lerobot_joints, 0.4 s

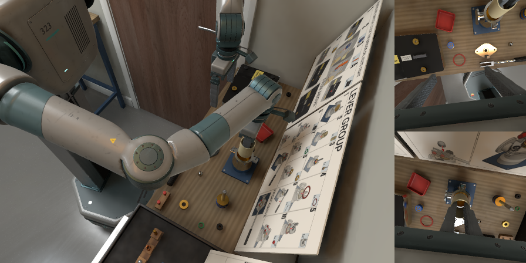R joints 77 11 -81 71 -104 91 -110, 695 -17 158, 0 0 -100, -20 -98 0, 18. L joints 112 28 -128 110 101 -59 61, 564 150 207, 0 0 -100, -20 -98 0, 128. Torso joints 835. Base. Camera 661 -497 903, -16 54 -83, 96 29 0
{"right_j1.pos": 77.0, "right_j2.pos": 11.0, "right_j3.pos": -81.3, "right_j4.pos": 70.8, "right_j5.pos": -104.2, "right_j6.pos": 91.4, "right_j7.pos": -109.7, "right_grip.pos": 14, "left_j1.pos": 111.9, "left_j2.pos": 28.1, "left_j3.pos": -127.7, "left_j4.pos": 110.1, "left_j5.pos": 100.6, "left_j6.pos": -59.0, "left_j7.pos": 61.0, "left_grip.pos": 100, "t1.pos": 834.6, "forward.pos": 0.0, "left.pos": 0.0, "turn_left.pos": 0.0}

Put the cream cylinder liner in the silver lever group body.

{"right_j1.pos": 75.8, "right_j2.pos": 10.8, "right_j3.pos": -81.9, "right_j4.pos": 69.9, "right_j5.pos": -105.0, "right_j6.pos": 89.9, "right_j7.pos": -110.3, "right_grip.pos": 17, "left_j1.pos": 111.9, "left_j2.pos": 28.1, "left_j3.pos": -127.7, "left_j4.pos": 110.1, "left_j5.pos": 100.5, "left_j6.pos": -59.0, "left_j7.pos": 61.0, "left_grip.pos": 100, "t1.pos": 834.6, "forward.pos": 0.1, "left.pos": 0.1, "turn_left.pos": 0.0}
